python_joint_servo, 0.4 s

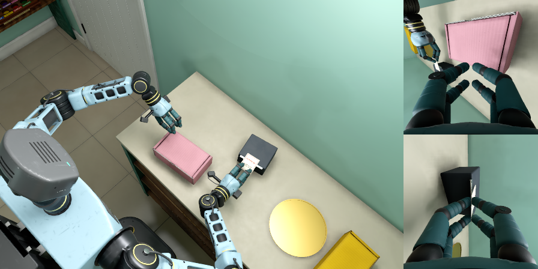R joints 43 53 -87 103 -37 -55 111, 577 -224 82, 97 0 -26, 26 0 97, 0, tips 18 -5 131, 19 8 131, -19 8 130, -19 -6 130. L joints 46 38 -49 92 87 -73 -51, 511 80 143, 4 -64 -77, -4 77 -64, 4, tips 18 10 131, 19 -10 131, -19 -10 131, -19 10 131. Torso joints 732. Base. Camera 111 -406 1270, 35 30 -89, 66 -75 1
right.servo_j([0.756, 0.927, -1.510, 1.800, -0.638, -0.956, 1.930])
right.gripper.move(0.000)
right.move_thumb(0.018, -0.005, 0.131)
right.move_index(0.019, 0.008, 0.131)
right.move_middle(-0.019, 0.008, 0.130)
right.move_ring(-0.019, -0.006, 0.130)
left.servo_j([0.810, 0.671, -0.854, 1.601, 1.523, -1.277, -0.882])
left.gripper.move(0.004)
left.move_thumb(0.018, 0.010, 0.131)
left.move_index(0.019, -0.010, 0.131)
left.move_middle(-0.019, -0.010, 0.131)
left.move_ring(-0.019, 0.010, 0.131)
torso.move(0.732)
base.move(0.000, 0.000, 0.000)

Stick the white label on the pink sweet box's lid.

right.servo_j([0.741, 0.989, -1.522, 2.138, -0.506, -1.206, 1.756])
right.move_thumb(0.018, 0.000, 0.129)
right.move_index(0.019, 0.000, 0.128)
right.move_middle(-0.019, 0.002, 0.128)
right.move_ring(-0.019, -0.001, 0.129)
left.servo_j([0.810, 0.669, -0.854, 1.597, 1.523, -1.276, -0.886])
left.move_thumb(0.019, 0.010, 0.131)
